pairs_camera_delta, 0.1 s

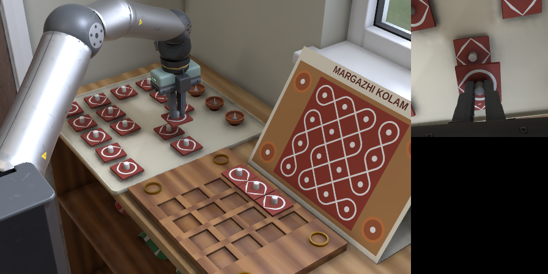R -69 -62 1462, 0 82 57, 84 -31 44, 12. Camera 851, 0 -83 -56

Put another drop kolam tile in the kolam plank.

position x=+40 y=+28 z=-45 rotation rx=-0.4 ry=-0.3 rz=-0.3 grip=-12
